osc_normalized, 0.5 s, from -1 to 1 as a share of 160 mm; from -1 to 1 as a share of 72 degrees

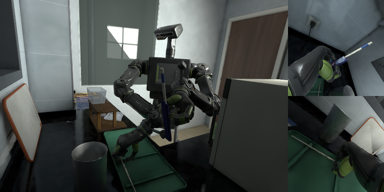R 620 -130 821, 17 -19 -97, 56 -79 25, 7, tips 17 31 106, 18 63 108, 7 43 74, -10 40 66, -21 39 60. L 718 16 1074, 70 -66 -28, -66 -74 13, 9, tips 17 -30 107, 18 -62 108, 6 -45 63, -10 -43 56, -22 -42 51. Base. Camera 1099 21 1214, -96 -17 -23, -19 98 7

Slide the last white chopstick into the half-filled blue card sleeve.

[-0.003, -0.015, -0.036, 0.000, 0.000, 0.000, 0.84, 0.000, 0.000, 0.000, 0.000, 0.000, 0.000, 0.000, 0.000, 0.000, 0.000, 0.000, 0.000, 0.000, 0.000, 0.000, 0.000, 0.000, 0.000, 0.000, 0.000, 0.000, 1.00, 0.000, 0.000, 0.000, 0.000, 0.000, 0.000, 0.000, 0.000, 0.000, 0.000, 0.000, 0.000, 0.000, 0.000, 0.000, 0.000, 0.000, 0.000]
